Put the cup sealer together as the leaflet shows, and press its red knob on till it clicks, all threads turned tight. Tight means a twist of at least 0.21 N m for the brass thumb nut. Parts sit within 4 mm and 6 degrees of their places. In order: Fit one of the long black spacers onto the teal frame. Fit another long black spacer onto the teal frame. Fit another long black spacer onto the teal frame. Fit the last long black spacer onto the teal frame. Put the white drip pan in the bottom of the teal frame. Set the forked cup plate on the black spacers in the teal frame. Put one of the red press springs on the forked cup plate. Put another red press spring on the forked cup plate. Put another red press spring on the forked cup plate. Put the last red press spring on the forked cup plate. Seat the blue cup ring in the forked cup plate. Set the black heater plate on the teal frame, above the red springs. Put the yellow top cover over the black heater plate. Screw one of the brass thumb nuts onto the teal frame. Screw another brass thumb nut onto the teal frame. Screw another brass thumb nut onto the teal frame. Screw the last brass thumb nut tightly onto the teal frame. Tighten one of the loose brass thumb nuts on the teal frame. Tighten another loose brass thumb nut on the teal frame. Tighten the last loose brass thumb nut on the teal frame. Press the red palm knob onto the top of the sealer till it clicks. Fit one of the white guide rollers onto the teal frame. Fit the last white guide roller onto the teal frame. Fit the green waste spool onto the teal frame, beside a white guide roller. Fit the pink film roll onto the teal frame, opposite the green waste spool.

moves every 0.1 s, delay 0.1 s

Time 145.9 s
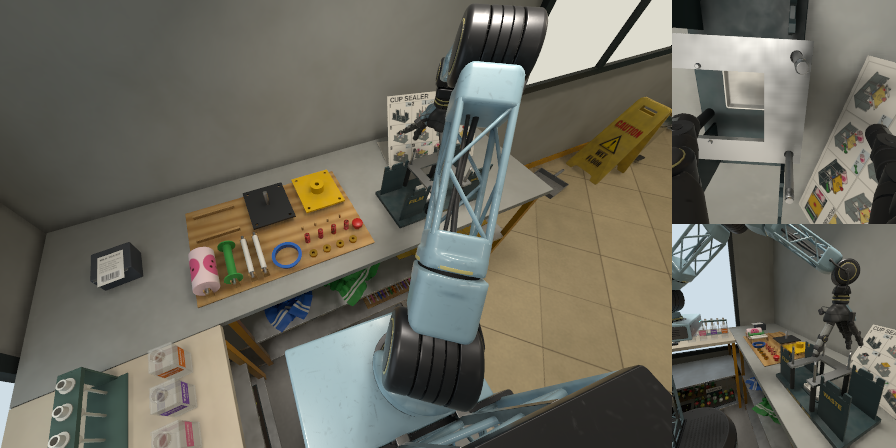C553 R584667470501600499461502592152t500408676i530624658m500589678r470624657e556544371 E481553

R463493473500505500500t500510499m500491499
R459501469500506500500t500510499m500490499
R456505466499506500500t500509499m500490499
R456505466499507500500t500507500m500490500
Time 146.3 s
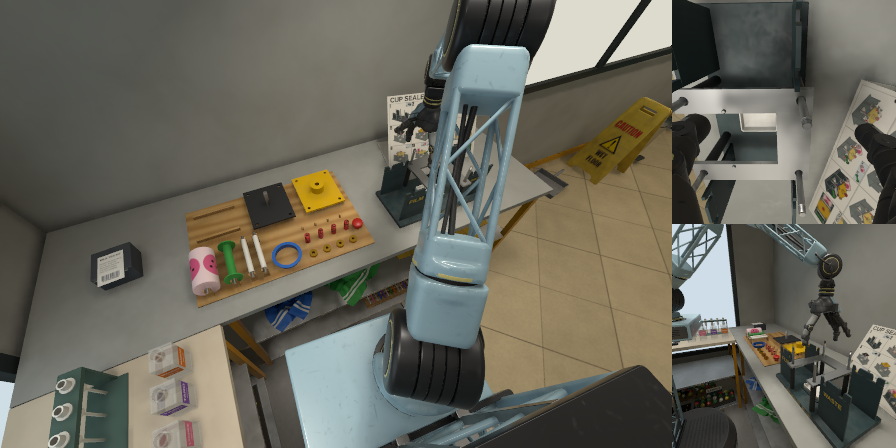C553 R569664459501600499469501595132t500421676i530623659m500576678r470624657e547533363 E481553

R456504467500506500500t500506500m500490500
R456504467500506500500t500506500m500489501
R455504466500506500500t500507499m500489500
R455505467500507500500t500508499m500488500
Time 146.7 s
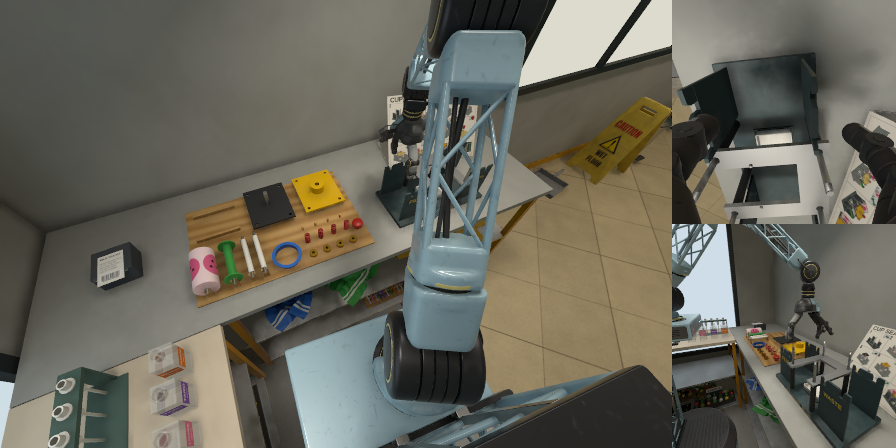C553 R550666445501600499478501597112t500428676i530623659m500564678r470624657e537526355 E481553

R456505467500507501500t500508500m500489500
R456505467499506501500t500508500m500489500
R456504467499506501500t500509500m500489500
R456505467500506500500t500509500m500488500
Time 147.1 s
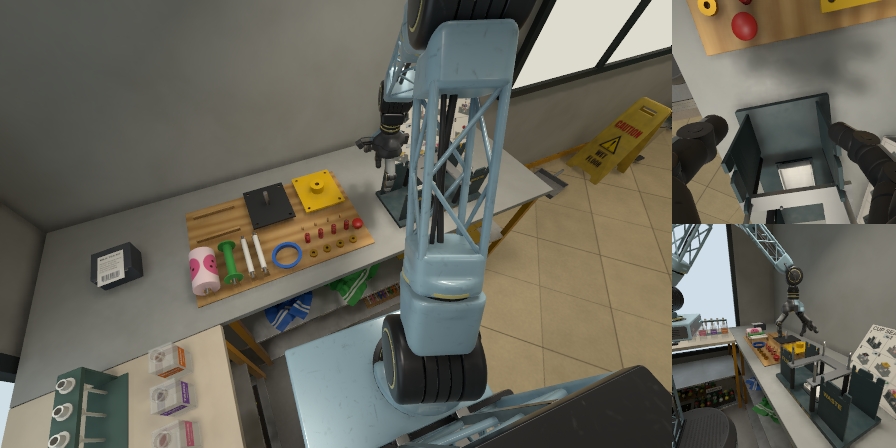C553 R532669432501600499487501599090t500437676i530623659m500550678r470624657e529520347 E481553

R457507467500506500500t500510500m500488500
R458512468500506500500t500509500m500488500
R462522471500506501500t500509500m500488500
R467533475500505501500t500510500m500490500
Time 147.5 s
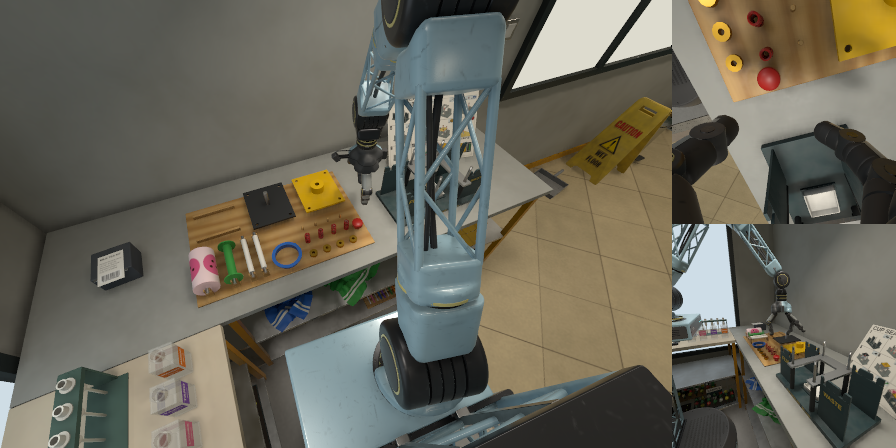C553 R514673419501600500496500600065t500447676i530623659m500536678r470624657e520518342 E481553

R478543483t500511500m500495500
R487547491499501500500t500512500m500496500
R495542496t500512500m500498500
R499534499t500512500
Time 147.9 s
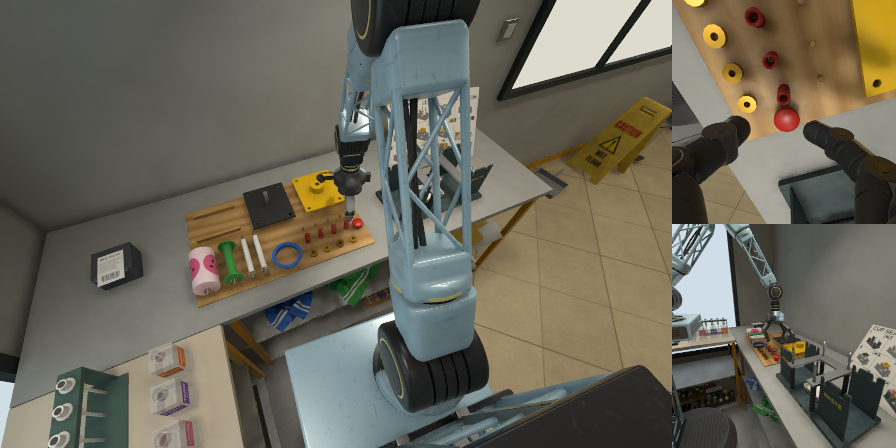C553 R506690412501600499500501600045t500459676i530623659m500528678r470624657e514525352 E481553

R501522499t500502499m500495499r500500501
R501514499t500508497i500499501m500485495r500497503
R500506500t500503500i500502498m500501500r500500501
Rt500504501
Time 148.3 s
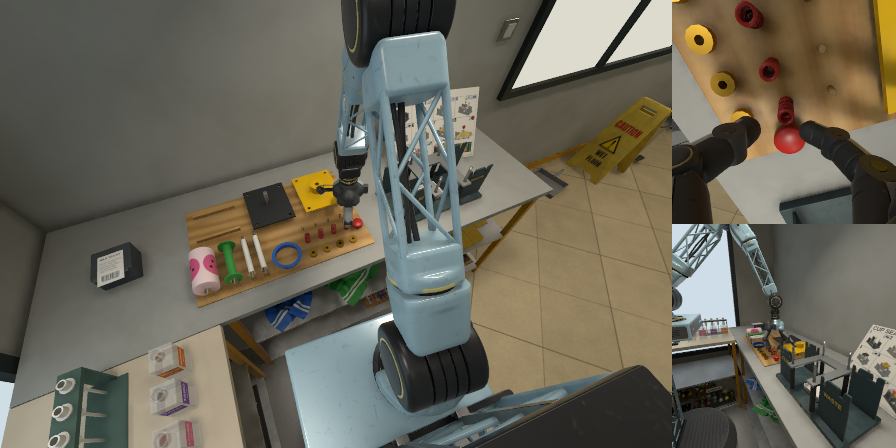C553 R506699412501600499500501600028t500468675i530623659m500519676r470623658e514529357 E481553

Rt500499501i500502498m500507502
Rt500502501i500503497m500503501r500501499
R500500500
R500505500
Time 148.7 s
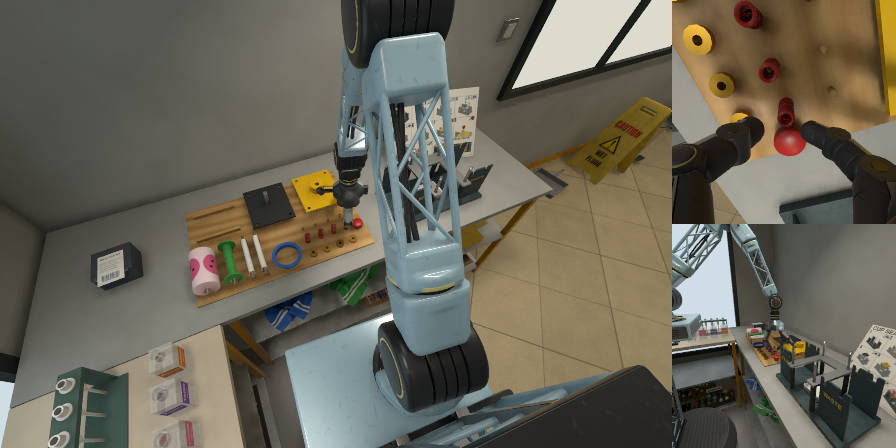C553 R506699412500600499500501600033t500470676i530622659m500526678r470624657e514529357 E481553

R500510501t500501500m500501500
R500516501
R500519501501501501500
R500517500
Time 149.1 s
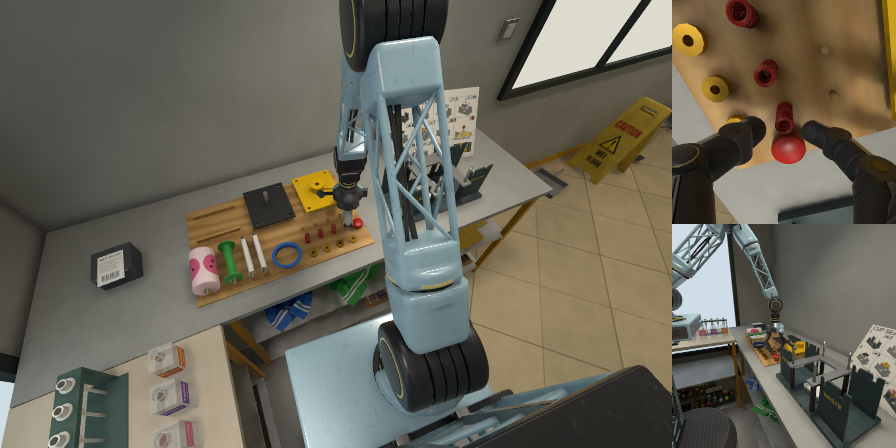C553 R506705412500600500500500600033t500471676i530622659m500527678r470625657e513533361 E481553

R501511500
R500504500500500500500
hold
R500500500
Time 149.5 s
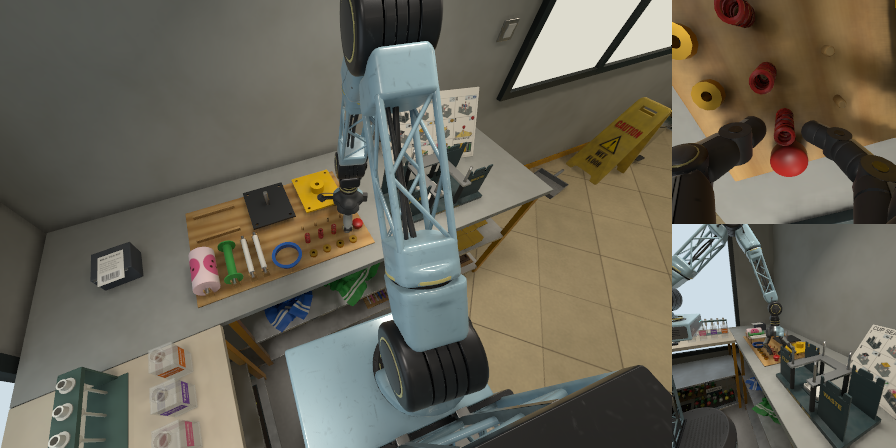C553 R506708413500600500501500600033t500471676i530622659m500527678r470625657e513535363 E481553

Rt500503500i500502498m500499500
Rt500506500m500495500
hold
Rt500506500i500503497m500495500
Rt500506500m500495500
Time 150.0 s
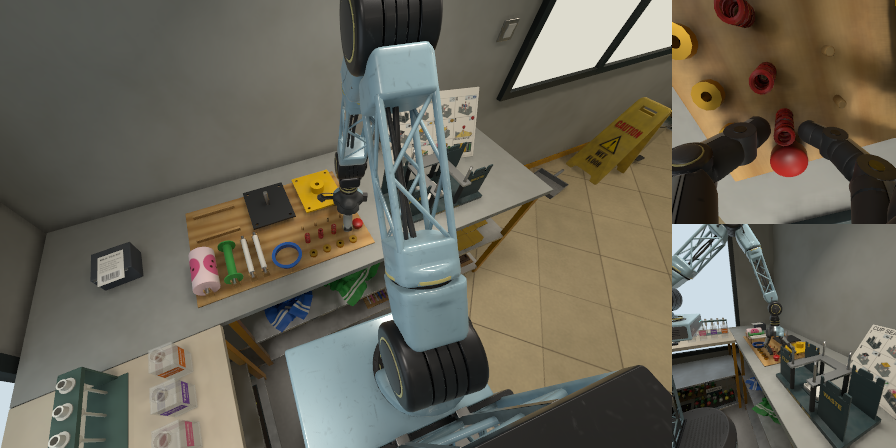C553 R506708412500600500501500600022t500476676i530621660m500522678r470625657e513535363 E481553

Rt500506500m500495500
Rt500506500m500495500
Rt500501500m500499500
Rt500505498i500502498m500492497r500497502
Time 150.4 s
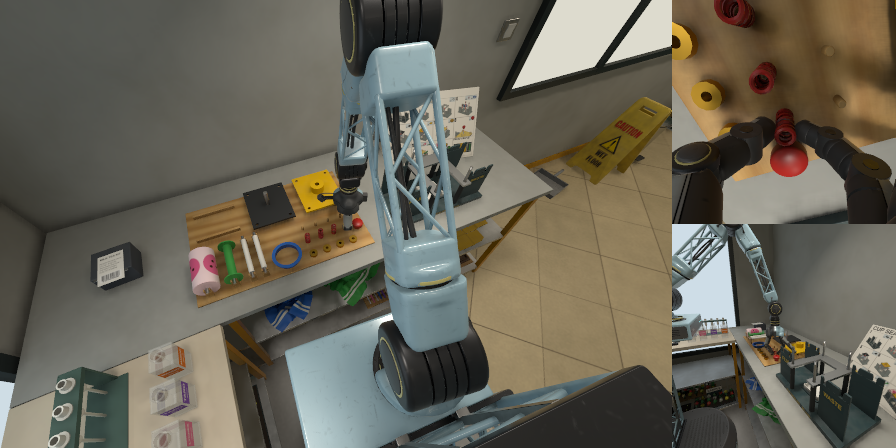C553 R506708413500600500501500600015t500481677i530621660m500520679r470625657e513535363 E481553

Rt500510495i500499501m500484493r500493506
Rt500513494i500495504m500479491r500493506
Ri500493506r500492506
Rt500512495i500492506r500492506
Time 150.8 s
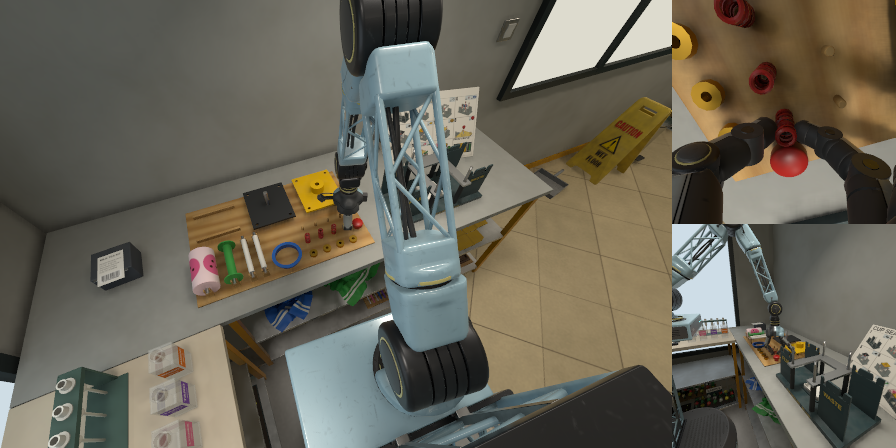C553 R506708412500600500501500600013t500482675i530616664m500518678r470617663e513535363 E481553

Ri500493505r500492506
Rr500492505
R500499500i500499501r500492505
R500494500r500492505
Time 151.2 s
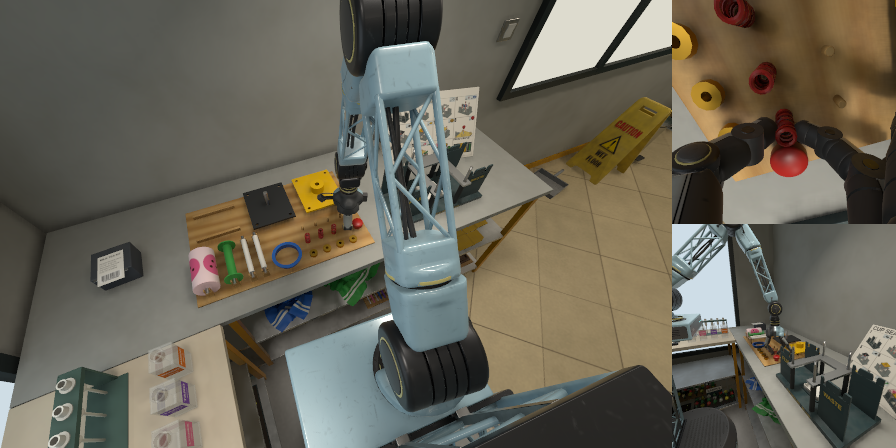C553 R506708412500600500501500600013t500482675i530607671m500518678r470607670e513535363 E481553

R500486500r500492505
R500472500r500492504
R502460501
R509453506500499500500
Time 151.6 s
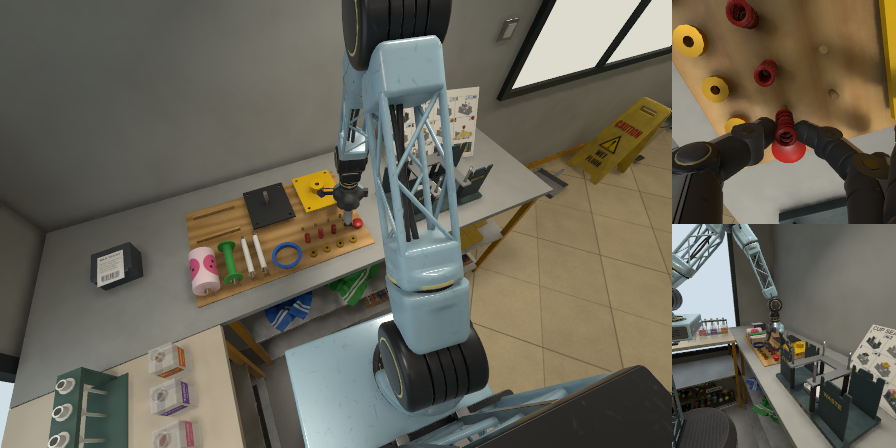C553 R506698413500600500501500600013t500482675i530608670m500518678r470597675e515528356 E481553

R517454512500498500500m500479491r500497501
R528462521500496500500
R536471526500495500500
R541477530500495500500
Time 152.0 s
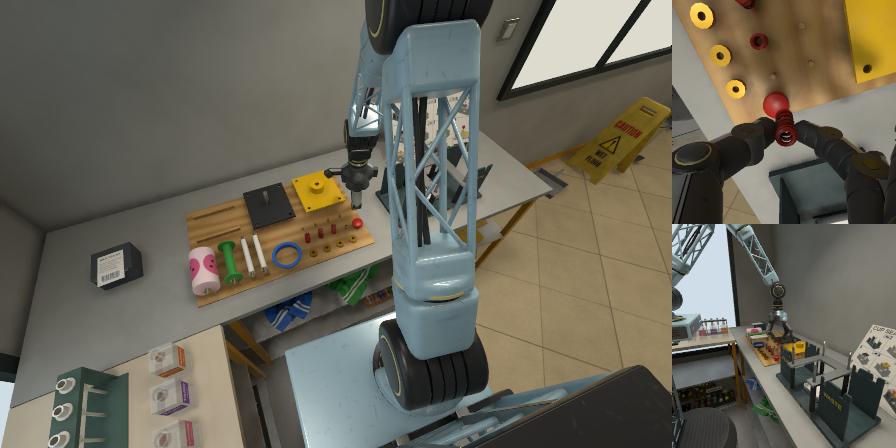C553 R517681420500600501496499600012t500482675i530608670m500518678r470595676e523522349 E481553

R542479531500495499500
R542480530500495499500
R542480530500495500500
R543480530501495500500
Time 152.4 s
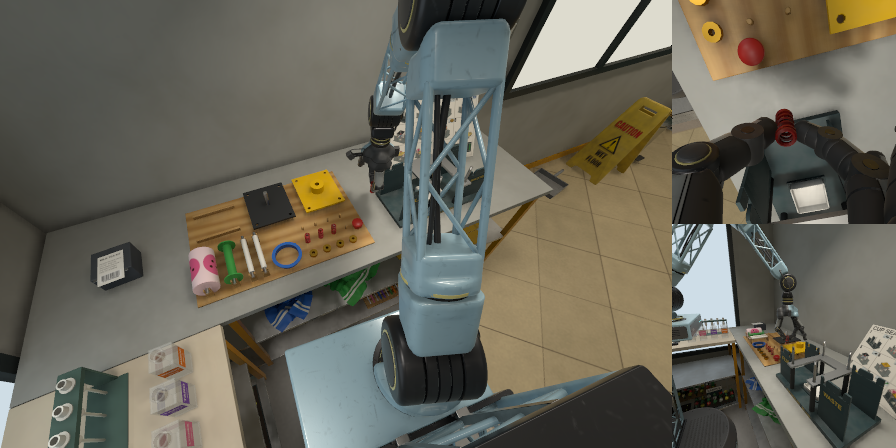C553 R534673432500600501488499599012t500482675i530608670m500518678r470595676e532522350 E481553

R542480530501495500500
R541480530501495500500
R542479531501495500500
R543480531501495499500
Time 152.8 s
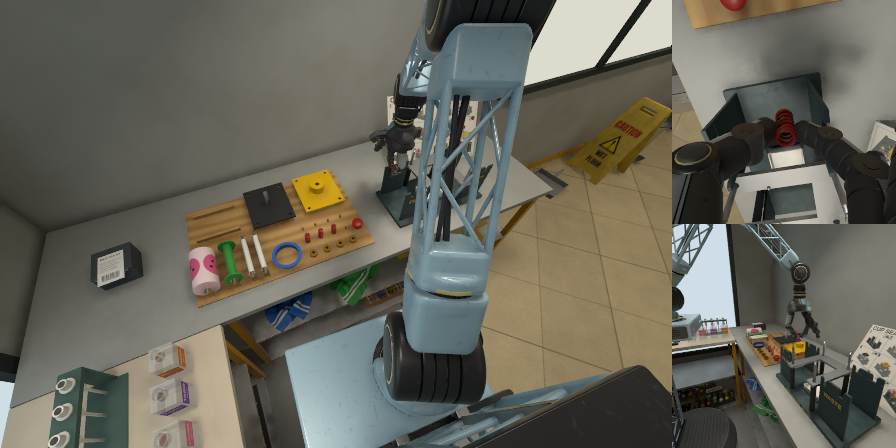C553 R551664445499600502481498598012t500482675i530608670m500518678r470595676e540525353 E481553

R542480530501495499500
R541480530501495500500
R542480530501495500500
R542480530501495500500
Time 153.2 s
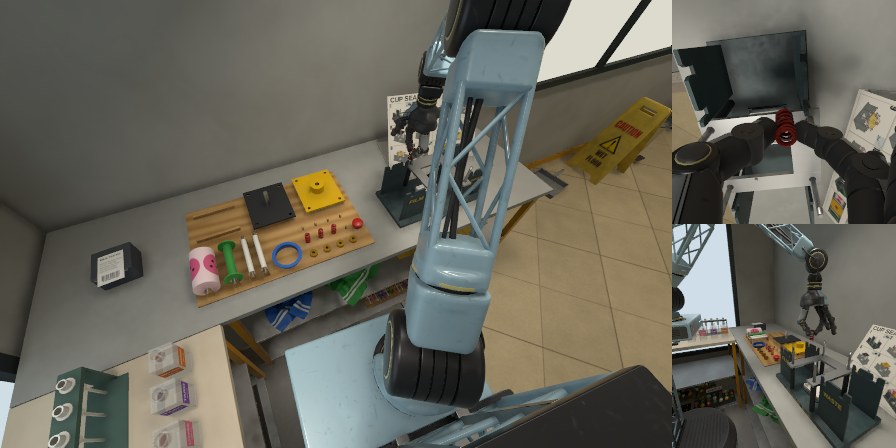C553 R569656457499600502474498596012t500482675i530608670m500518678r470595676e549529358 E481553

R541480530501495499500
R542480530501495499500
R542480530501495500500
R540481529501495500500
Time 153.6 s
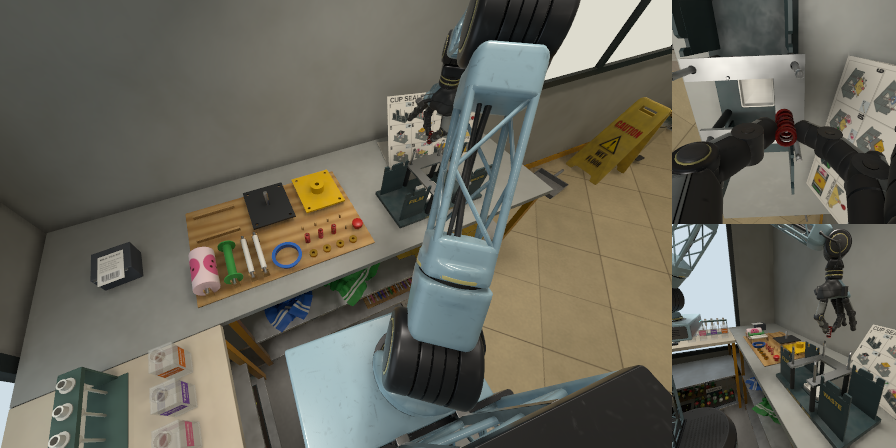C553 R586647470499600503467497594012t500482675i530608670m500518678r470595676e557536364 E481553

R537483526501496499500
R530488522501496499500
R525495517
R516507512501498500500
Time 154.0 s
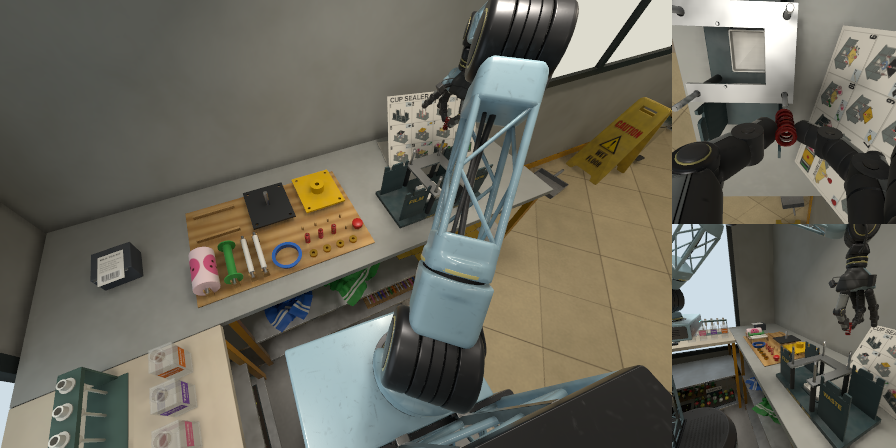C553 R599642479500600504461496592012t500482675i530608670m500518678r470595676e564545370 E481553

R509516506
R503517502
R501512500
hold
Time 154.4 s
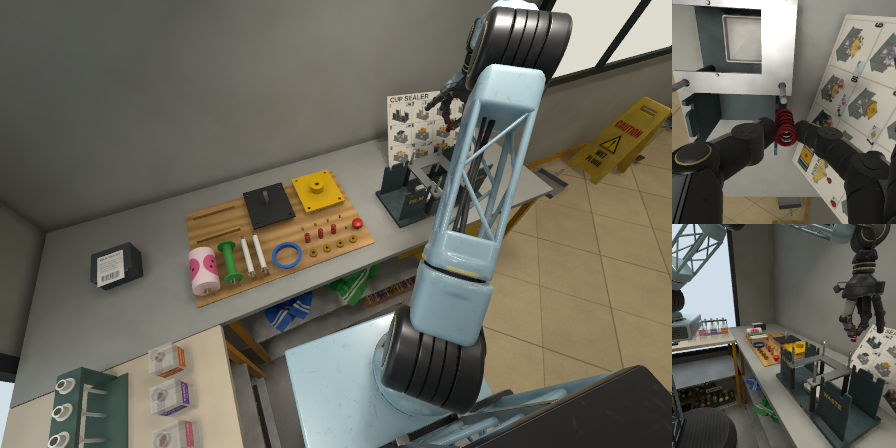C553 R602648480499600504461496592012t500482675i530608670m500518678r470595676e566548372 E481553

R499502500
hold
hold
hold
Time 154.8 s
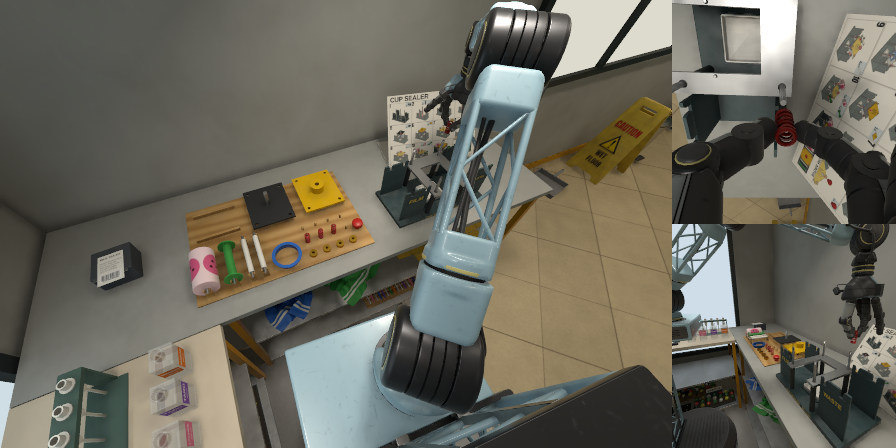C553 R601649481500600504461496592012t500482675i530608670m500518678r470595676e566548372 E481553

R500502500
R500504500
R499506499
R499506499
R499506499
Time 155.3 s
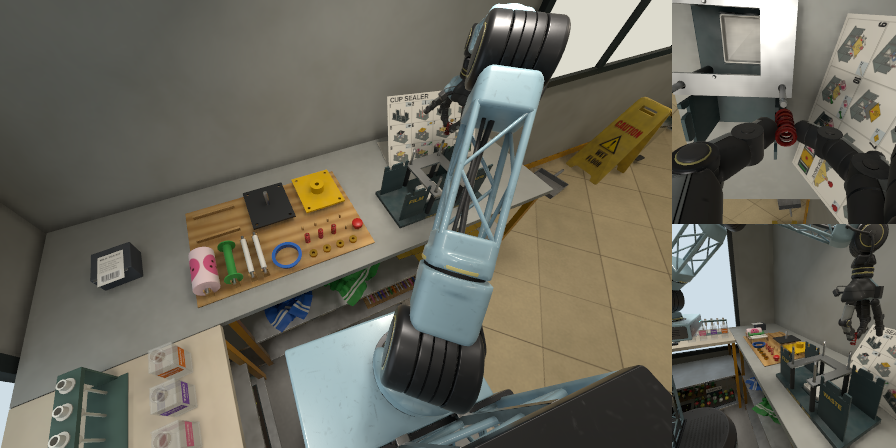C553 R601651480500600504461496592012t500482675i530608670m500518678r470595676e566549373 E481553

R499506500
R499506500
R499506500501500500500
R499506499
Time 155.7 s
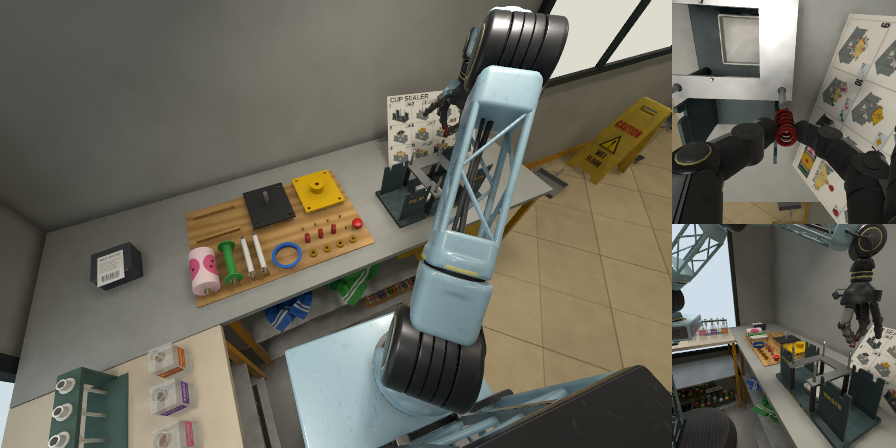C553 R601653480500600505461496592012t500482675i530608670m500518678r470595676e566549373 E481553

R500505499
R500504500
R500504500
R500503500
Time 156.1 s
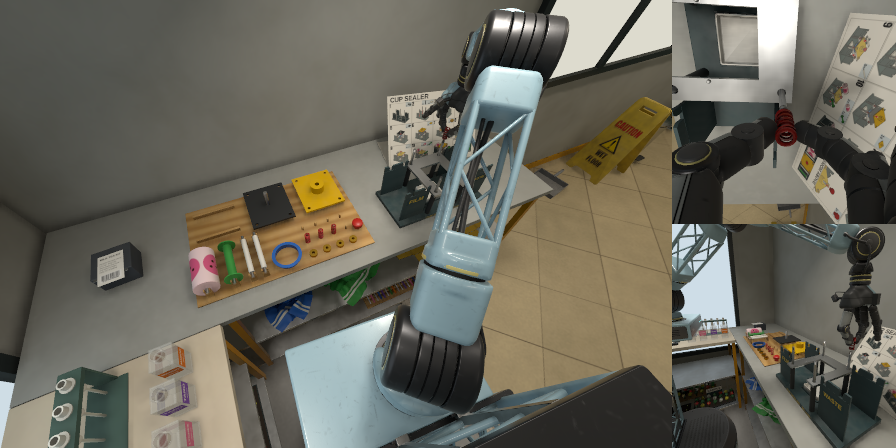C553 R601656480500600505461495592012t500482675i530608670m500518678r470595676e566550373 E481553

R500503500
R500503500
R500503499
R500503499
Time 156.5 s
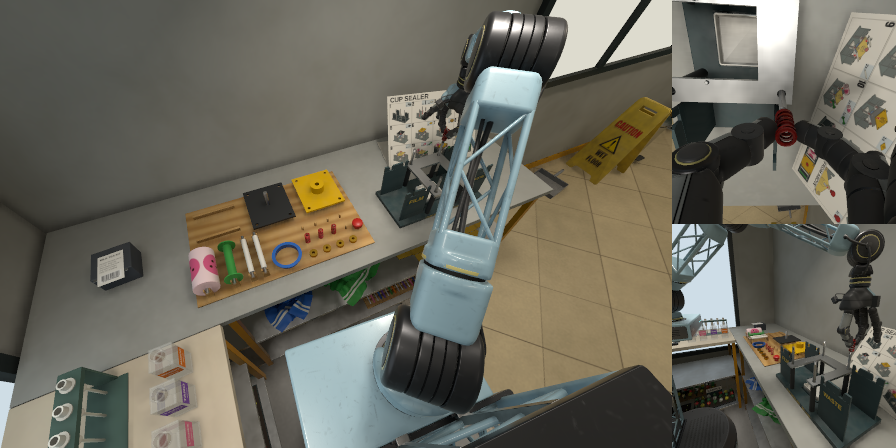C553 R601657480500600505461495592012t500482675i530608670m500518678r470595676e566550374 E481553

R500503500
R499503500
R499503500
R500504500
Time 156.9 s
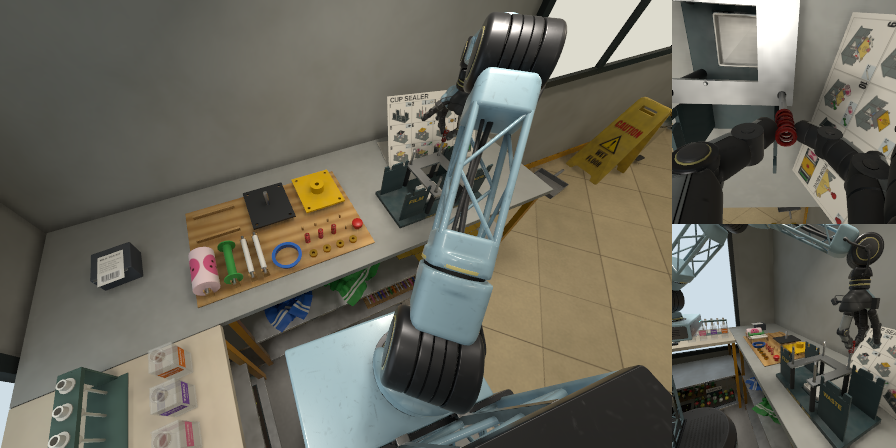C553 R601658480500600505461495592012t500482675i530608670m500518678r470595676e566550374 E481553

R500505500
R500506500
R500505500
R500503500
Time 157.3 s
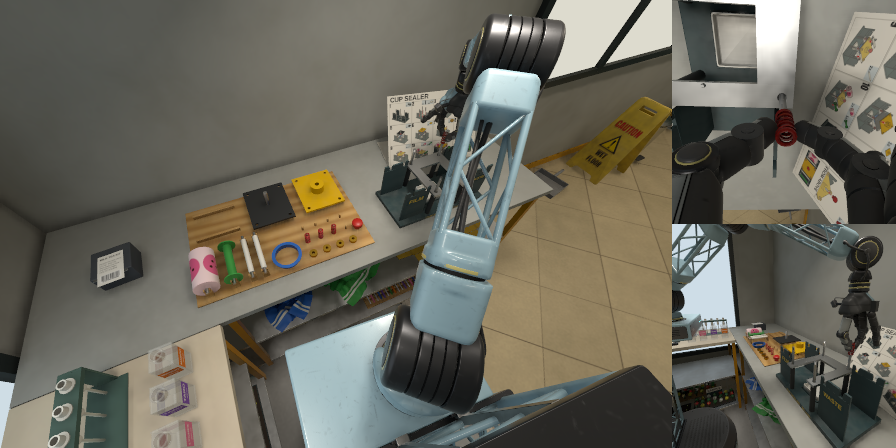C553 R601661480500600505461495592012t500482675i530608670m500518678r470595676e567551375 E481553

hold
R500500499
hold
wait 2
R500507500
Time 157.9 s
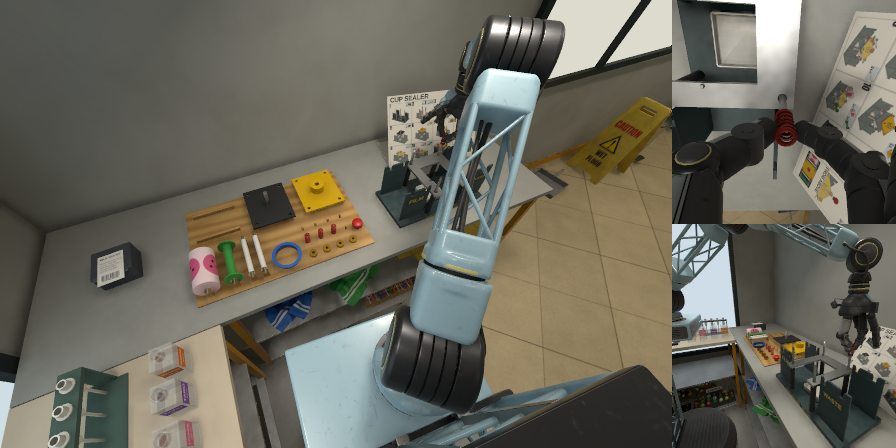C553 R601661480500600505461495592012t500482675i530608670m500518678r470595676e567551374 E481553

R499516500
R499527500
R500531500
R500526499
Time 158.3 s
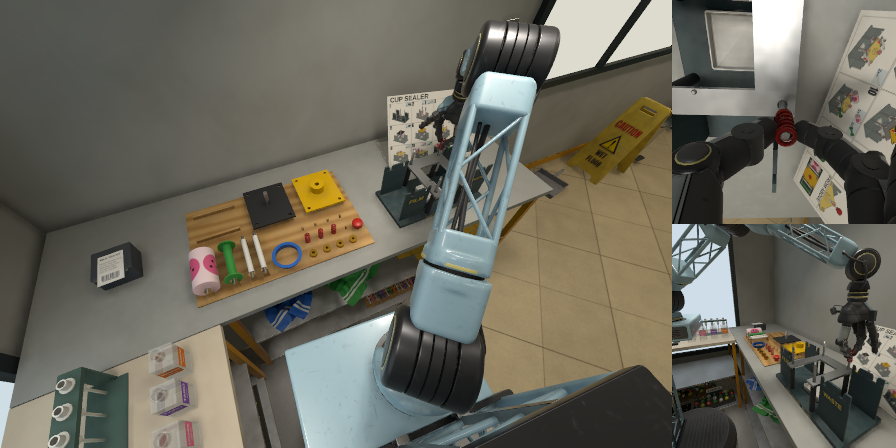C553 R601670480500600505461495592012t500482675i530608670m500518678r470595676e567555377 E481553

R500517499
R499507499
R500502500
hold
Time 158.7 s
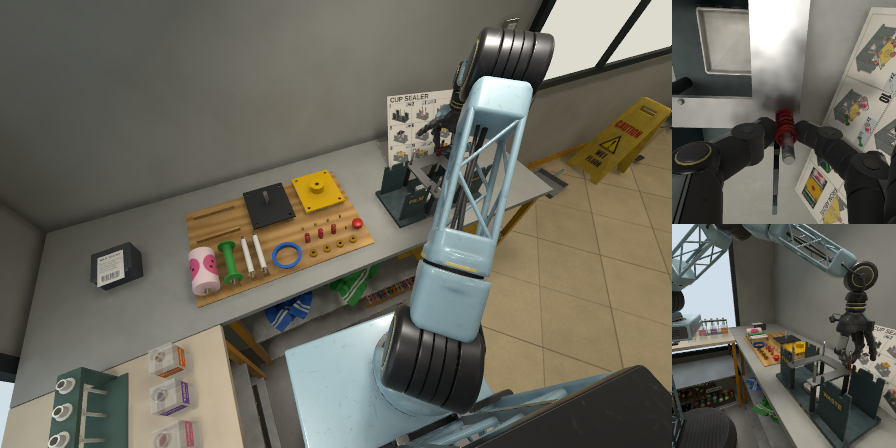C553 R601675480500600505461495592012t500482675i530608670m500518678r470595676e568557378 E481553

hold
Rt500506498m500489496
Rt500501500m500499500
Rt500499500m500501500
hold
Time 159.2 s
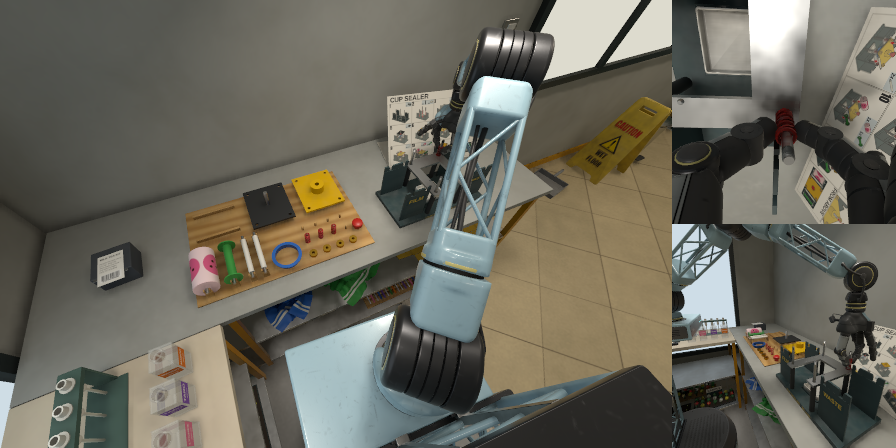C553 R601675480500600505461495592015t500481676i530608670m500520678r470595676e568557378 E481553

Rt500499499m500500499
Rt500499500m500500499
Rt500495500i500501499m500504500r500502499
Rt500489500i500508494m500509500r500515492
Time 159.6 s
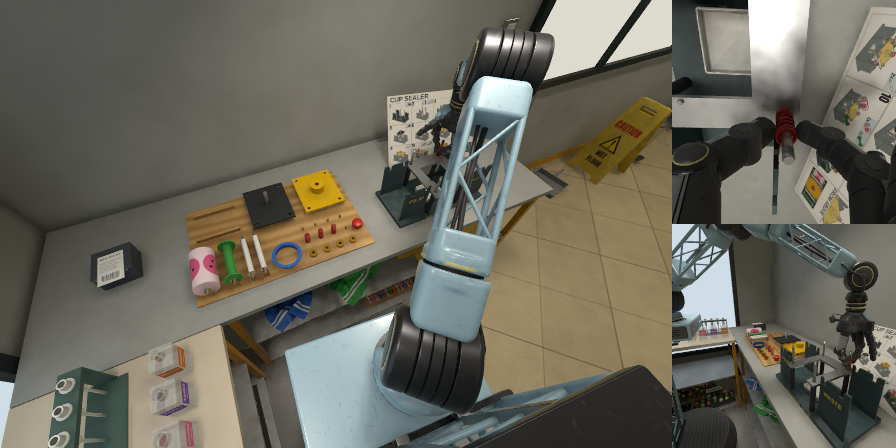C553 R601675480500600505461495592019t500479676i530608670m500521678r470595676e568557378 E481553

Rt500491500i500512491m500507500r500517491
Ri500511491m500503500r500516490
Rt500498500i500509493r500515489
Ri500506495r500513490
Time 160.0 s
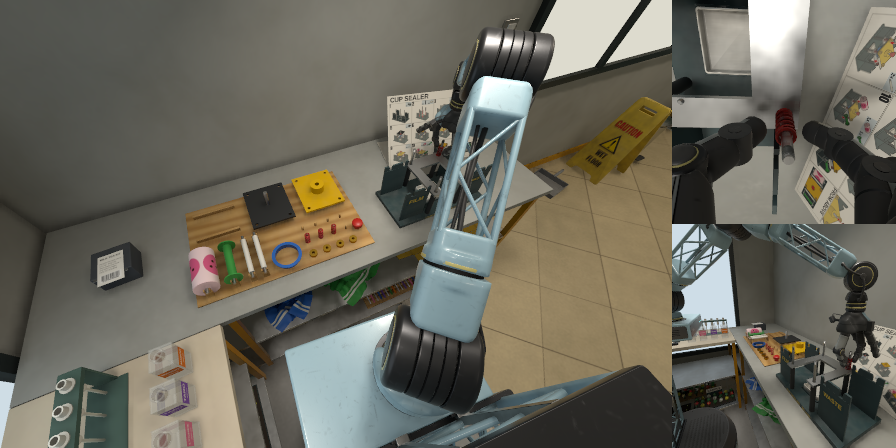C553 R601675480500600505461495592033t500471676i530620661m500528678r470614665e568557378 E481553

hold
Ri500502498r500505496
hold
hold
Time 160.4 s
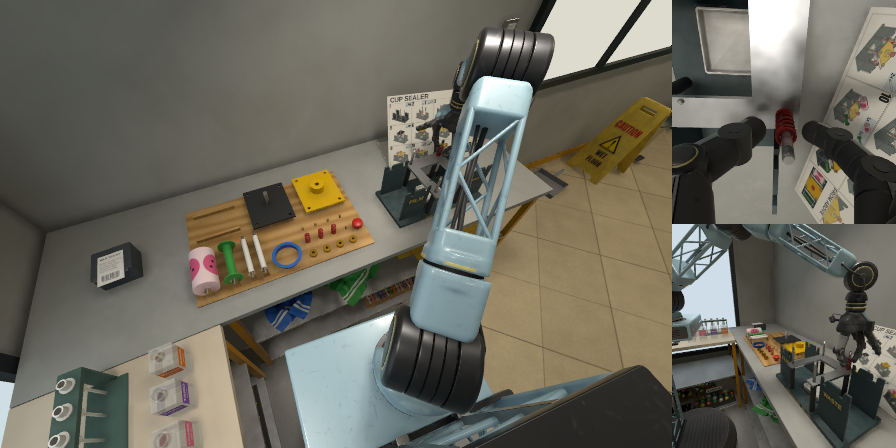C553 R601675480500600505461495592033t500471676i530623659m500527678r470624658e568557378 E481553

R500496500i500503497
R500489500
R500484500
R499485499
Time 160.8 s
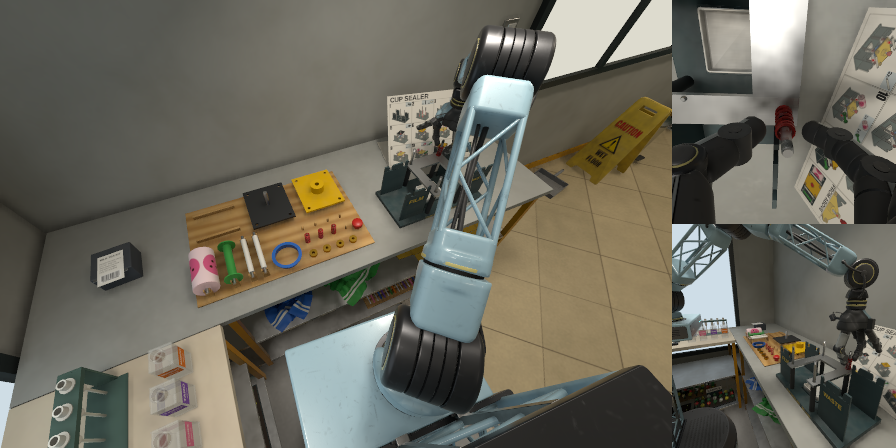C553 R601671480500600505461495592033t500471676i530622659m500527678r470624657e568555377 E481553

R499491500
R500496500
hold
hold
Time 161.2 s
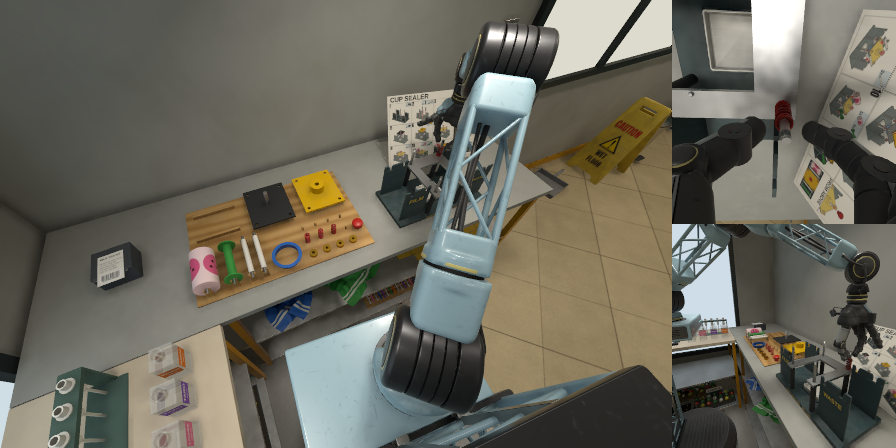C553 R601669480500600505461495592033t500471676i530622659m500527678r470624657e567554376 E481553

R500493500
R499484500
R498469499
R495459496
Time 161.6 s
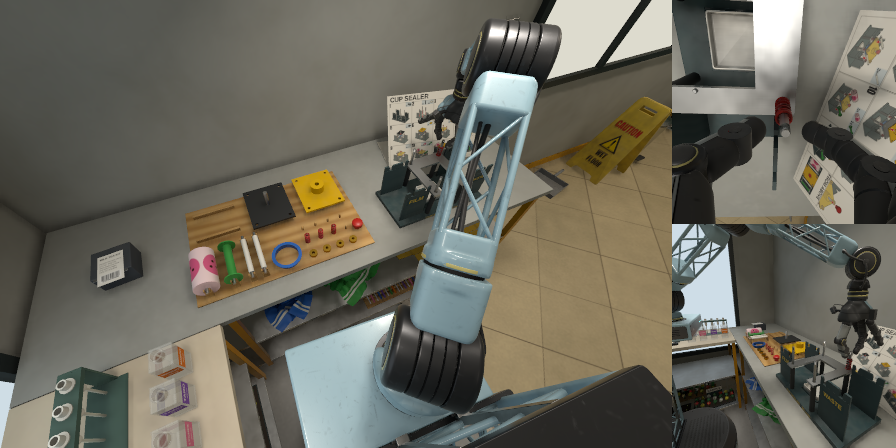C553 R601663480500600505461495592033t500471676i530622659m500527678r470624657e567552375 E481553

R487459492500499500500
R478467486499497500500
R468483478499496500500
R460498472499496500500
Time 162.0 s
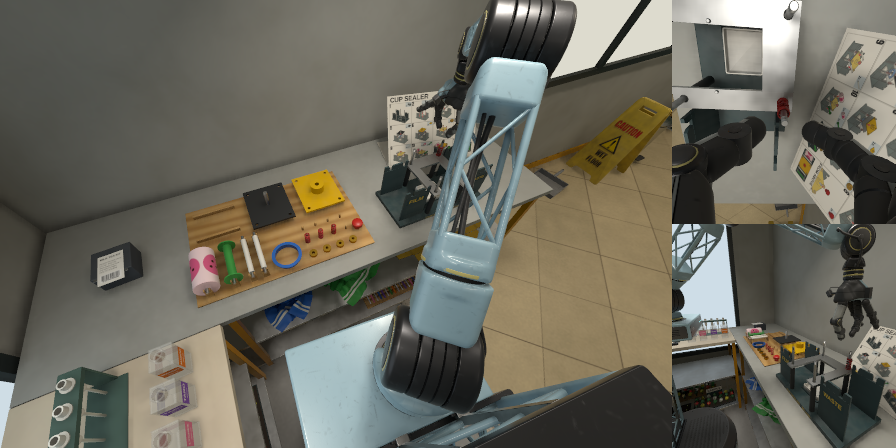C553 R592649475500600505457495590033t500471676i530622659m500527678r470624657e562541367 E481553

R455510469499496500500
R453516469499495500500
R454519469499495500500
R455519469499495500500
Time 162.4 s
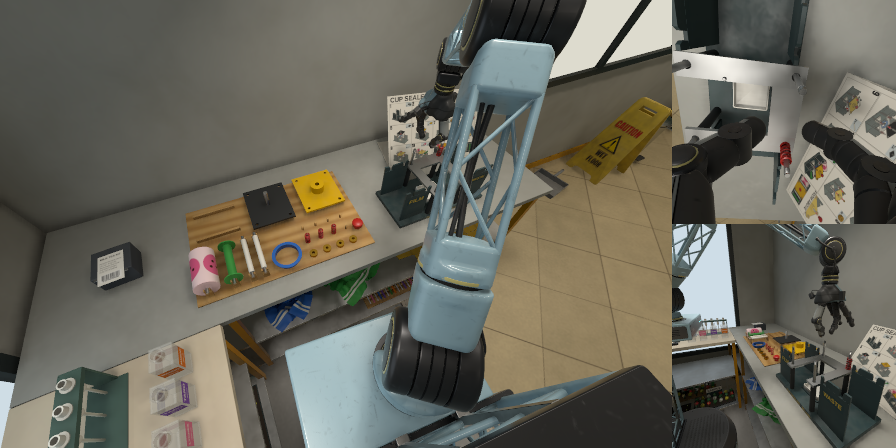C553 R574655462500600505452496587033t500471676i530622659m500527678r470624657e553531360 E481553

R455518469499496500500
R455518469498496500500
R454519468498495500500
R454519469499495500500
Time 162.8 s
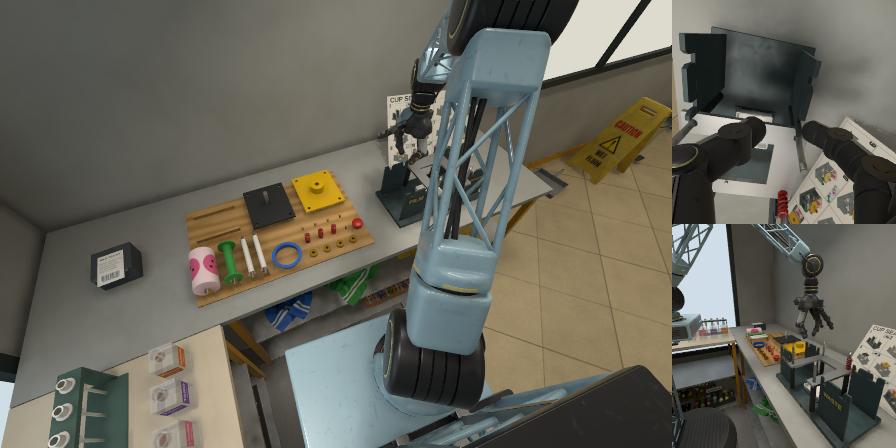C553 R555663449500600503446498584033t500471676i530622659m500527678r470624657e546526355 E481553

R454519469499495500500
R454518469499495500500
R455519469499495500500
R455519469499496500500
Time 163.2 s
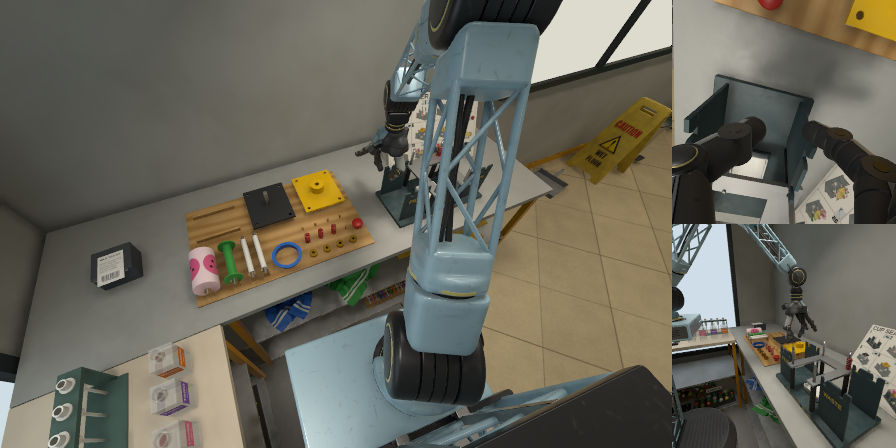C553 R536671436500600502440498580033t500471676i530622659m500527678r470624657e538523351 E481553

R455518469499496501500
R455518469499495501500
R455519468499495500500
R454519468499495500500
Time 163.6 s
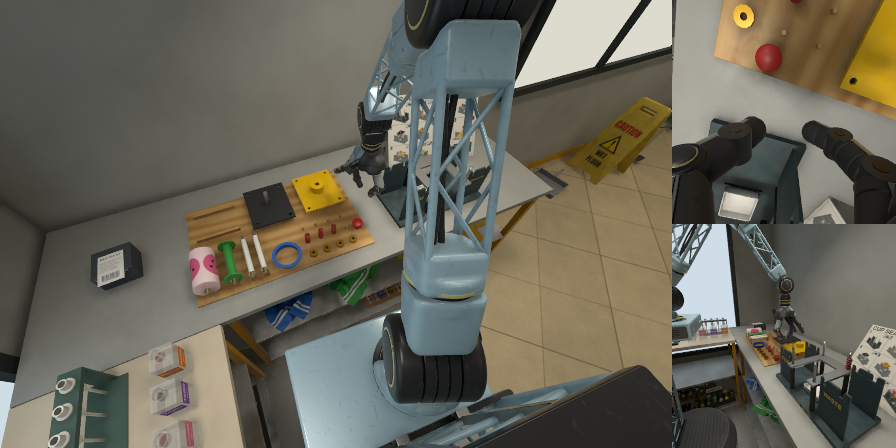C553 R517679424500600501435499576033t500471676i530622659m500527678r470624657e530522349 E481553

R454519469499496500500
R456519470499496500500
R461520473499496500500
R468521478499496501500
